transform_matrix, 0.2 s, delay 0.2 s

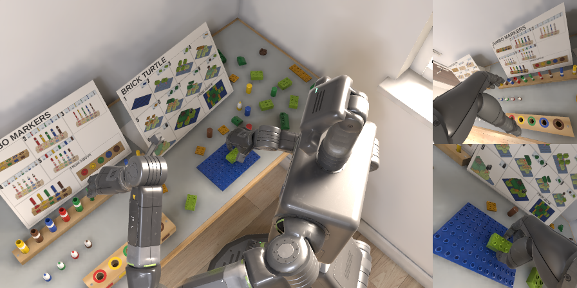R 253 -259 29, 1 2 -100, 89 -46 0, 15, tips 14 26 124, 15 66 125, 7 45 63, -10 42 56, -22 42 51. L 469 136 336, 0 0 -100, -100 0 0, 96, tips 15 12 123, 21 -106 124, 4 -106 125, -13 -107 122, -28 -104 102. Base. Camera 92 596 1455, 14 -51 -85, -95 -32 4
right matrix: 0.456 0.890 0.010 0.253 0.890 -0.456 0.015 -0.259 0.018 0.002 -1.000 0.029; gripper: 0.015; thumb: 0.014 0.026 0.124; index: 0.015 0.066 0.125; middle: 0.007 0.045 0.063; ring: -0.010 0.042 0.056; little: -0.022 0.042 0.051
left matrix: 0.000 -1.000 -0.001 0.469 -1.000 0.000 0.000 0.136 0.000 0.001 -1.000 0.336; gripper: 0.096; thumb: 0.015 0.012 0.123; index: 0.021 -0.106 0.124; middle: 0.004 -0.106 0.125; ring: -0.013 -0.107 0.122; little: -0.028 -0.104 0.102
base: 0.000 0.000 0.000

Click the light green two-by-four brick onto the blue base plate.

right matrix: 0.461 0.887 0.011 0.252 0.887 -0.462 0.015 -0.259 0.018 0.003 -1.000 0.021; gripper: 0.000; thumb: 0.018 0.057 0.113; index: 0.020 0.037 0.113; middle: 0.007 0.044 0.063; ring: -0.011 0.043 0.055
left matrix: 0.000 -1.000 -0.001 0.468 -1.000 0.000 -0.001 0.137 0.001 0.001 -1.000 0.336
